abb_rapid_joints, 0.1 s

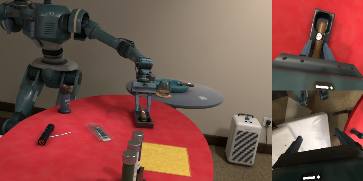R joints 112 13 -84 101 -66 96 -90, 352 15 297, 0 0 -100, 0 100 0, 110. L joints 32 68 -23 55 -107 63 -8, 481 678 42, 41 12 -91, 29 -96 1, 40. Torso joints 320. Camera 1732 812 482, -95 -13 -27, -16 98 10
T_ROB_R: MoveAbsJ [112.4,13.5,-84.2,100.7,-66.3,96.3,-90.3], vmax, fine, tool0;
T_ROB_R: g_MoveTo 110.0;
T_ROB_L: MoveAbsJ [31.6,68.1,-23.2,55.3,-107.2,62.8,-7.9], vmax, fine, tool0;
T_ROB_L: g_MoveTo 39.8;
Set_torso [320.2];

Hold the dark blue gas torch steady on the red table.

T_ROB_L: MoveAbsJ [31.8,68.5,-23.2,55.7,-107.1,63.3,-7.6], vmax, fine, tool0;
